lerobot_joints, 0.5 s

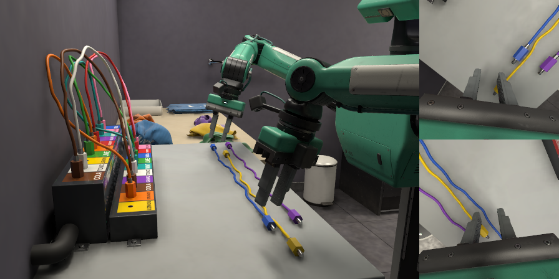R joints 123 48 -115 123 -85 72 7, 517 -193 83, 26 5 -96, 88 -42 22, 29. L joints 129 67 -121 122 -85 73 -13, 524 322 90, 28 -7 -96, -87 -43 -23, 29. Torso joints 521. Base. Camera 727 880 335, -16 -96 -23, -99 17 0
{"right_j1.pos": 123.2, "right_j2.pos": 48.2, "right_j3.pos": -114.8, "right_j4.pos": 123.5, "right_j5.pos": -85.4, "right_j6.pos": 71.5, "right_j7.pos": 7.0, "right_grip.pos": 27, "left_j1.pos": 129.1, "left_j2.pos": 66.5, "left_j3.pos": -120.9, "left_j4.pos": 121.7, "left_j5.pos": -85.2, "left_j6.pos": 73.4, "left_j7.pos": -12.6, "left_grip.pos": 27, "t1.pos": 521.3, "forward.pos": 0.0, "left.pos": 0.0, "turn_left.pos": 0.0}

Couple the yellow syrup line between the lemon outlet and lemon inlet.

{"right_j1.pos": 122.9, "right_j2.pos": 38.5, "right_j3.pos": -119.9, "right_j4.pos": 120.4, "right_j5.pos": -79.9, "right_j6.pos": 89.1, "right_j7.pos": -8.9, "right_grip.pos": 27, "left_j1.pos": 125.2, "left_j2.pos": 55.7, "left_j3.pos": -123.6, "left_j4.pos": 121.5, "left_j5.pos": -87.9, "left_j6.pos": 92.0, "left_j7.pos": -23.7, "left_grip.pos": 27, "t1.pos": 520.3, "forward.pos": 0.0, "left.pos": 0.0, "turn_left.pos": 0.0}
